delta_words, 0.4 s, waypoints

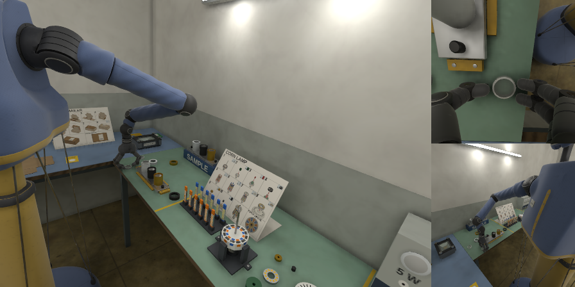R -520 722 1303, 0 100 0, -78 0 -63, 48, tips 0 -36 158, 15 34 160, -15 35 160. Base. Camera 730, 4 36 93, 100 -10 0

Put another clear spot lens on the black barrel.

R down 6 tipaway 0 open 1t500501500i500501500m500500500 B500500500
